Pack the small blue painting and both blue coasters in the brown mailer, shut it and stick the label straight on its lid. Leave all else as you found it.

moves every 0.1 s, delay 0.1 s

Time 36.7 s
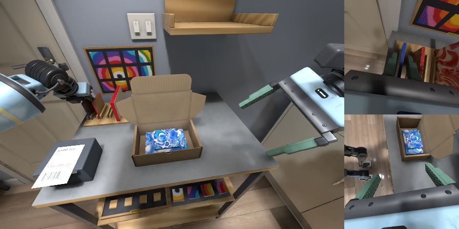C540 R548552302438577516486469594110e641543257 L404581374491579561599500514018e387550267

L500500500500500500494
hold
L500500500500500500496
hold
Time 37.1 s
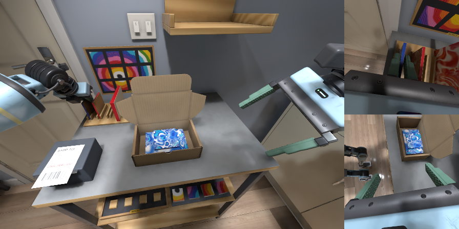C540 R548552302438577516486469594110e641543257 L404580374491579561599500514007e387550267

L500500500500500500497
hold
L500498500
L500490500
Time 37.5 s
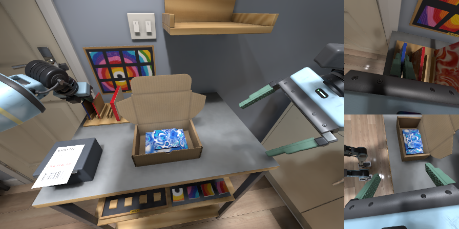C540 R548552302438577516486469594110e641543257 L404580374491579561599500514007e387550267

L501481499500501500500
L502479494500502501500
L503480486501505502500
L507483473501510505500
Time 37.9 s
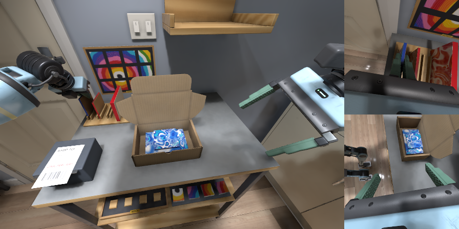C540 R548552302438577516486469594110e641543256 L405572371492578562600502510007e385547265

L511486460501514507500
L516488455501516508500e473495470
L520488454501517508500e477494472
L525489457501517507500e482495476
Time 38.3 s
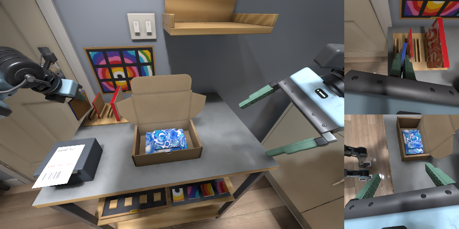C540 R548552302438577516486469594110e641543257 L411567353498576564598513488007e374546254

L530489460501518506500
L534490463502518505500
L537490465502518505500
L539492467501518505500
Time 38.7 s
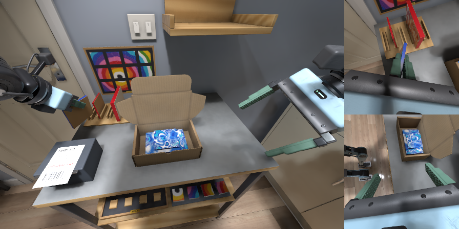C540 R548553302438577516486469594110e641543256 L425562337508575566590522464007e370544247

L541493468501519505500
L542495469502519505500
L543496471503518504500e502496504
L544499475503518504500e506495509
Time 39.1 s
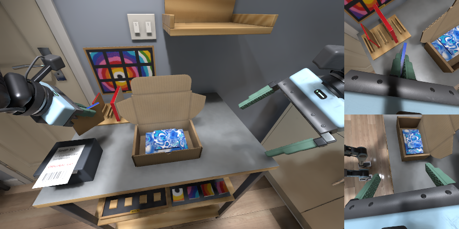C540 R548553302438577516486469594110e641543257 L443560323520573565575530442007e370543248

L544501480503518504500e508498513
L545503487504518503500e512499517
L546504493504518503500e516502522
L546504499505518503500e521503525
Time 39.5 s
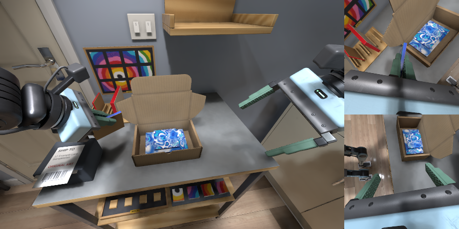C540 R548552302438577516486469594110e641543257 L460561317532571562558537428007e373542253

L546505503506518503500e522505525
L546505506507517503500e524504525
L546506507507517504500
L546506509507517504500
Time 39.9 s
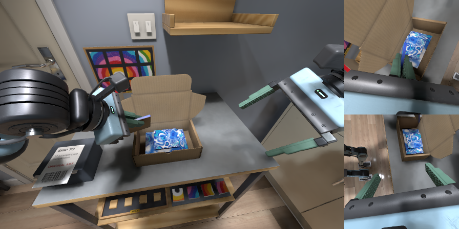C540 R548552302438577516486469594110e641543257 L483563319545568558533548419007e386544266

L544507510507516503500
L536505509506514503500
L527504506505510502500
L514502503503505501500
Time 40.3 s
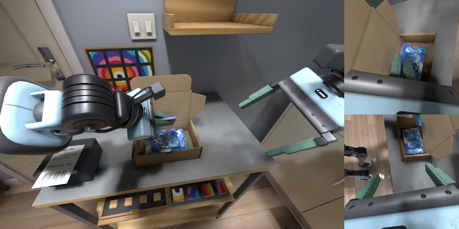C540 R548552302438577516486469594110e641543256 L498565322553566554514556418007e395546273

L504501501
hold
hold
hold
L499509506e498502499
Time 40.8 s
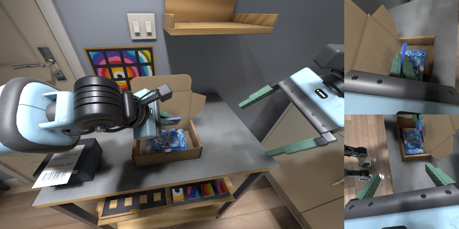C540 R548552302438577516486469594110e641543257 L500566323554565554512557419007e397547274

L498518511
L498521510
L498519507
L499518503
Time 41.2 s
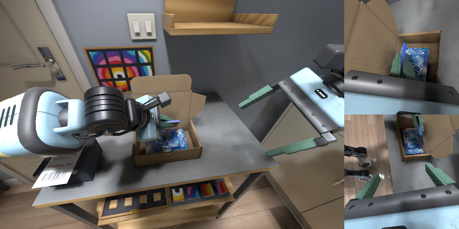C540 R548552302438577516486469594110e641543256 L499574327554565554512557419007e397551274

L500516502500500500513
L500509502499500501500
L498503502498498503524
L496501501496495506500
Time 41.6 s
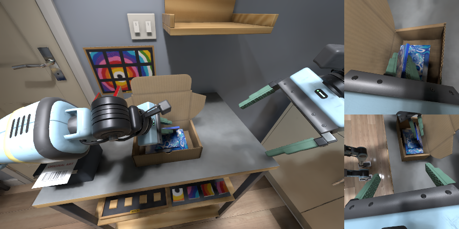C540 R548552302438577516486469594110e641543257 L499579328552567553512556418033e398553274

L496502499494493509511
L496504499492493512500
L495506499492492513508
L495506499492492512500
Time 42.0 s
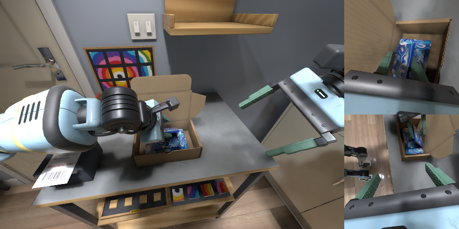C540 R548552302438577516486469594110e641543257 L497580328535579550512549414052e404547278

L496507497492493512505
L497509496492494512500
L498509495493495510500
L499509495496497506500
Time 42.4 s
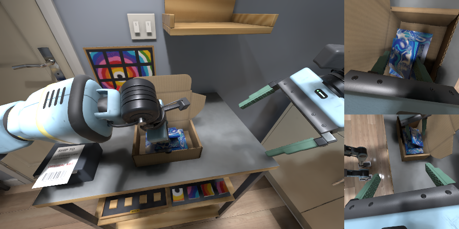C540 R548552302438577516486469594110e641543257 L496584326517589543513541410057e412543282

L499509494e503499501
L500508493e497500499
L500504494
L500503494
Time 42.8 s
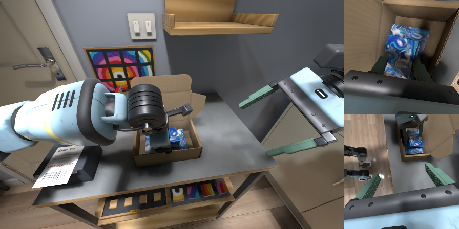C540 R548552302438577516486469594110e641543257 L496587323515589542513541410057e413543282

L500499495
L500486494
L498473493500500500460
L493465490500500499460
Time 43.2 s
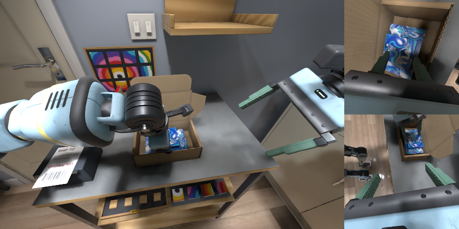C540 R548553302438577516486469594110e641543256 L495582321515589542513541410048e412540281

L486465488499501497460
L473473486498502493467
L462483484497504489500
L456489482497505488500
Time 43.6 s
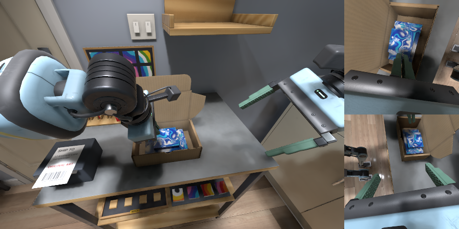C540 R548553302438577516486469594110e641543256 L484570315525588540514537408000e398538274

L456489482497504488500
L457489482496504488500e451512457
L459489483496504488500e457509455
L467491486497504490500
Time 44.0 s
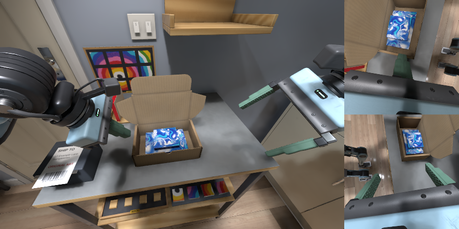C540 R548553302438577516486469594110e641543256 L466565307543584534515530406000e376543256

L477494491498503493500
L488497496
hold
hold
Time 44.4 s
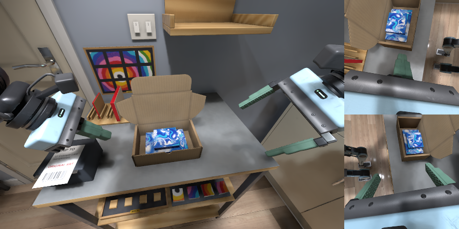C540 R548553302438577516486469594110e641543257 L459563305549581531514528405000e371545249

hold
hold
B498497501
B496491503
L501500499 B493484506
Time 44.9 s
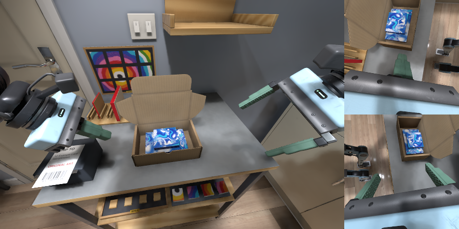C540 R548552302438577516486470594110e642543256 L459563305549582531514528405000e371545249

B490478509
B488473510
B486469511
L501500500 B485467512
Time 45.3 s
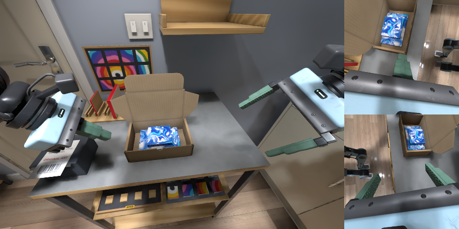C540 R548552302438577516486469594110e642543257 L459563305549582531514528405000e371545249

B484465513
B485465513
B485467513
B486469512
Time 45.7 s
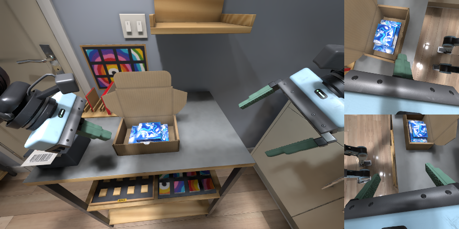C540 R548553302438577516486469594110e641543257 L459563304549582531514528405000e371545249

B488473510
B490478508
B493484506
B496490504
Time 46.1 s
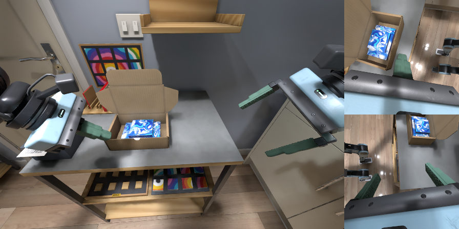C540 R548553302438577516486469594110e641543257 L459563305548582531514528405000e371545249

hold
hold
hold
hold
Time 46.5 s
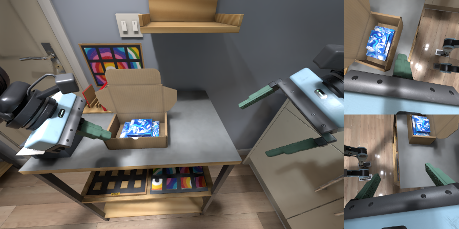C540 R548553302438577516486469594110e642543256 L459563305549582531514528405000e371545249

hold
R492504512498501499460 L503491511500501499500
R483508525496502499460 L506482524501502498500
R477511535495502498460 L508475534501503497500
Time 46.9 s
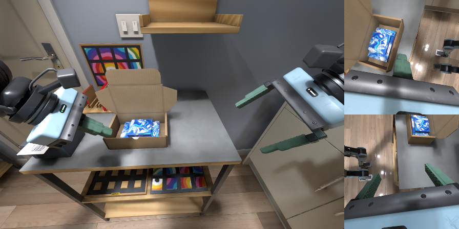C540 R545554307439578514487472595093e638544264 L461559309550581531513528405000e373544253

R474512539494502497460 L510471538501503497500
R472513541494503497460 L511468540501503496500
R472513542494503498460e465501538 L510468540501503496500
R472513542494503498500 L510469540501503496500
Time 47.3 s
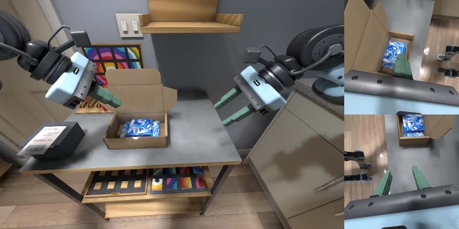C540 R533560324443581508489482598036e624546282 L465546326556578529510528405000e384539264

R472512541494503498500 L510469540502503496500
R472513542494503497500 L510470541502503496500
R472512542494503497500 L510472542502503496500
R472512540495503498500 L510479542502503497500
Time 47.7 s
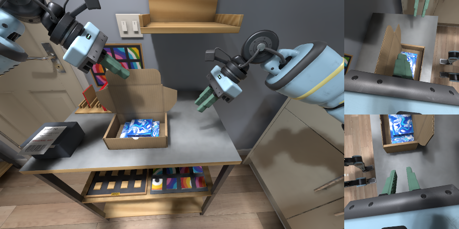C540 R523565340446584503492491599024e611547292 L469535341561574527507529405000e394535272

R473511536495503498500 L510488542501502497500
R477509530496502498500 L508497536501501497500
R482506523497502499500 L505503528501501498500
R490503513 L502504516
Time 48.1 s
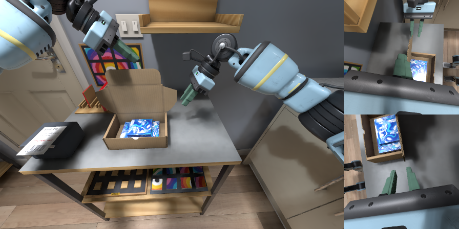C540 R513570354448586498495500600024e592546301 L472531357565571526505530405000e411529279

L501502506501500500500
hold
hold
hold
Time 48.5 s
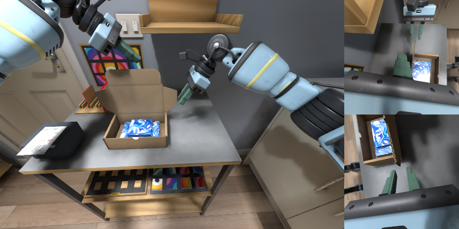C540 R511571356448586498496500600024e588546303 L473532360566571526504531405000e415528281

hold
R490503500500500498500 L500515499
R480506499500500496500 L500527499
R476508499500501495500 L498522500
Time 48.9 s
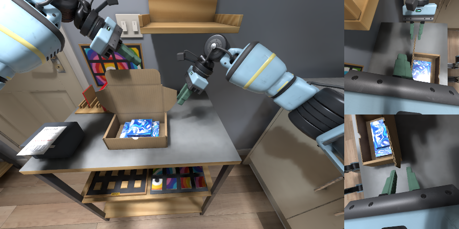C540 R507572356451587498496500600024e584545304 L473538360565571526504531405000e412533281

R481506499501501495500
R490503499
hold
hold
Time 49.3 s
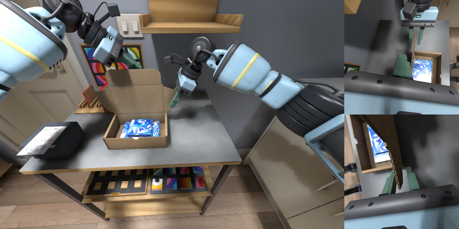C540 R502574356455589499497500600024e579544305 L473539360566571526505531405000e411534281

R500500500500500500475
hold
hold
hold
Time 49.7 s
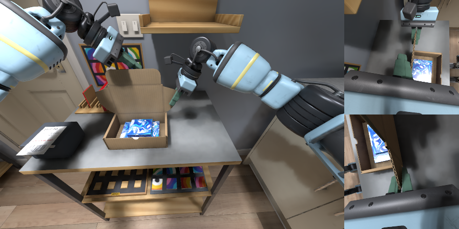C540 R502574356455589499497500600003e579544304 L473539360566571526505531405000e411534281

R500500500 L501500499
L501501495
L500501489
L500502484
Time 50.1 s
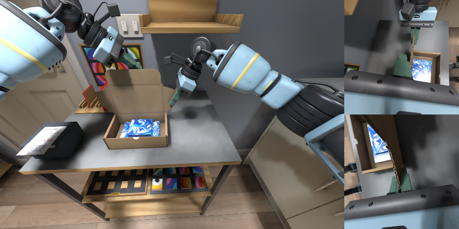C540 R502574356455589499497500600002e579544304 L473540358566571526505531405000e409535280

L500502482
L501504482
L501506483499500500500
R501500500 L501509484496500500500
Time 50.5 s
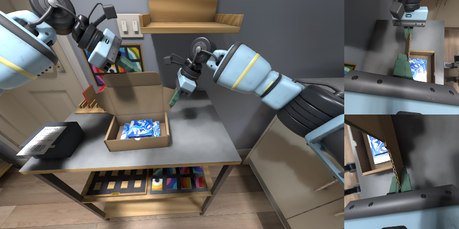C540 R502574356455589500496498600002e580545304 L473541351566571526505531405000e402538277

L500512485492500500500
R501500500497501500500 L500516486490501500500
L499520487489501500500e497505499
L499522490489500500500
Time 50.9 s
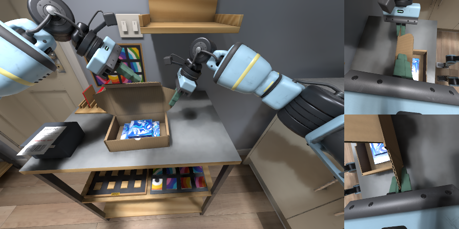C540 R501574356454589500496498600002e580545304 L474546345567572518505520402000e400540276

L498521493489500501500
L499519496490501501500
L499517499491501500500
R501500501 L500517501491500500500
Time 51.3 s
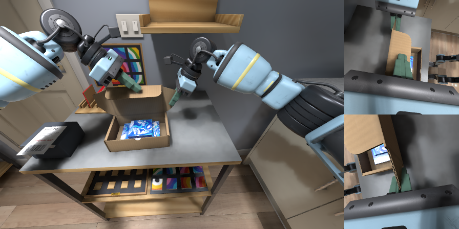C540 R502574356454589500496498600002e580545304 L473551344567573510505509401000e401542277

L499515502492500501500
L495499502
L489480501
L482467502
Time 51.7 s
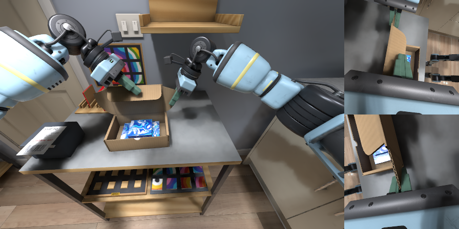C540 R502573356455589499497500600002e579544304 L471550344567574503505500400000e404540278

L476464503500500502500
L465473507500500504500
L454484511500499505524
L447495511500498506500
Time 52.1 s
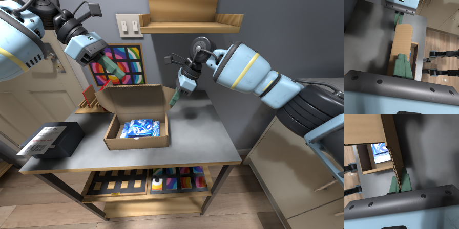C540 R502574356455589499497500600002e579544305 L459539346564576504505500400000e405533278

L446504509501499507500
L448515505501499507500
L451524502501499507500
L455533500500500507500
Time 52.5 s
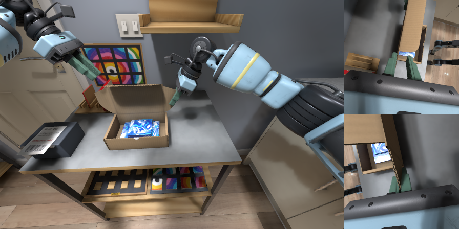C540 R502574356455589499497500600002e579544304 L437543349557582506507502400024e403529276

L462539501499500507500
L477546504498500506500
L491548506498501505500
L502542506499502505500
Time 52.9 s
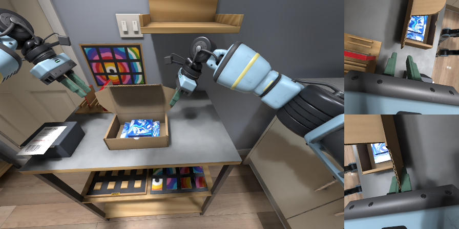C540 R502573356455589499497500600002e579544304 L423563350548588503506501400024e398537274

L505530505499501504500
L504515503
hold
L500500500
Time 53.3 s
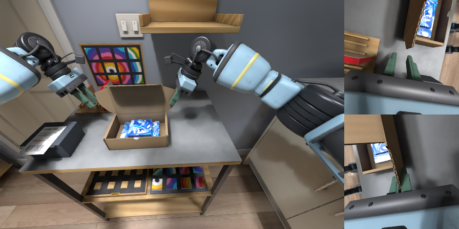C540 R502574356455589499497500600002e579544304 L424571352545589502505500400024e399540275

hold
L502500499
L512502499
L523503498501499500500
L527503498
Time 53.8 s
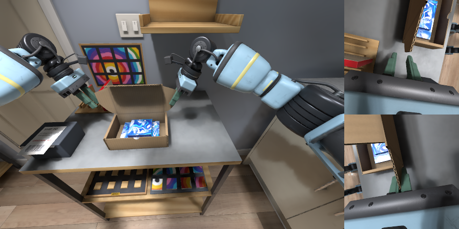C540 R502573356455589499497500600002e579544304 L430572351545589503506500400024e398542275

L523502498501499500500
L515501499
hold
L500500500
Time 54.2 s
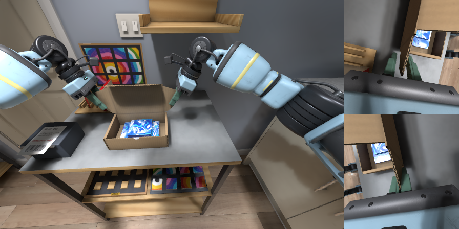C540 R502573356455589499497500600002e579544304 L436573351545589504507501400024e398543275

L499500500500500500476
hold
L500500500
hold
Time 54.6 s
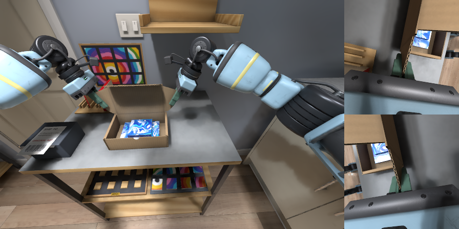C540 R502574356455589499497500600002e579544304 L436573351545589504507501400003e398543275

R500500500500501500500 L500500500500499500500
R500500498500507500500 L501500498500493499500
R500500497501513500500 L501500497500487499500
R499500496501517500500 L502501496500483499500
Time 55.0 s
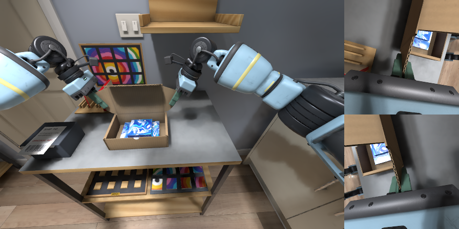C540 R502573355455589502504500600002e580544304 L436573350544589507514501401003e397543274

R499500496500518500500e513496497 L502501495500481499500e482502488
R499501496500519500500 L502501495500481499500e483500488
R498501495500519500500 L503501495499481500500
R498501495500519500500 L503501496499481500500
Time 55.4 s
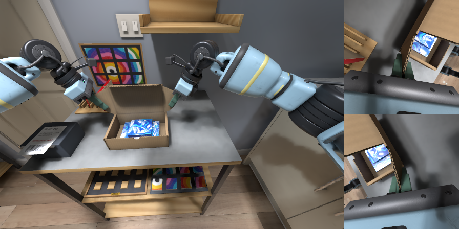C540 R501573353457589517534499594002e587543303 L437573348541589521544502410003e387544267

R498501496500519500500 L503501496499481500500
R497501496500519500500 L503501496499481500500
R497501496499519500500 L503501496499481500500
R497501497499519500500 L504501496499481500500
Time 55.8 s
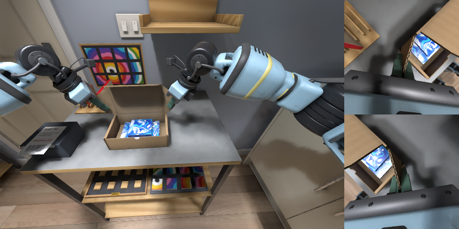C540 R500573352463588528559499580002e587542303 L438572347534589532567501426003e383544264

R497501497499519500500 L504501497500481500500
R497501497500519500500 L504501497500481500500
R497501497500519500500 L504501498500481500500
R496501498499519500500 L504501498499481500500
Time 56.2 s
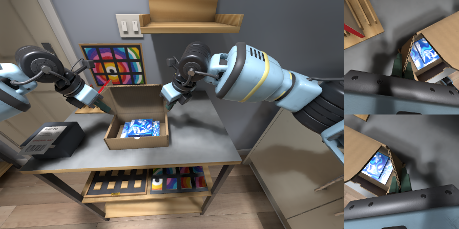C540 R499573350472588538579499561002e585540303 L440573345524588541585501448003e382543263

R496501498499519500500 L504501498499481500500
R496502498500519500500 L504501498500481500500
R496502498500519500500 L504502498501481500500
R497502498501519500500 L504502498502481500500e505493504
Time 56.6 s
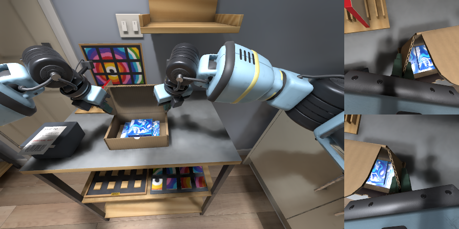C540 R497573349483588545593500536002e579538304 L441573344512588546597500474003e384542264

R497503498503518501500 L504502498503481500500
R497504497505517502500 L504503498506482500500
R497505496508516502500 L503504497509484500500
R498506495511513502500 L502505496512487499500
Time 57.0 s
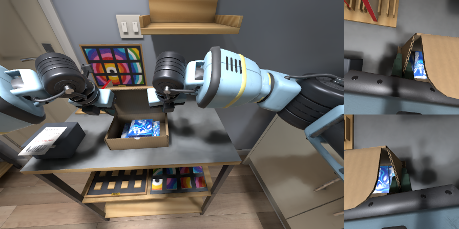C540 R495575348494583556599500512002e574538305 L444574343500583556600500500003e384542265

R499507495514510502500 L501506495515490500500
R500508495516506502500e498504501 L500508495517493500500
R501509495517504502500e499503501 L500508495518496501500e490514491
R502509495517502502500 L499509495518498501500e492514491
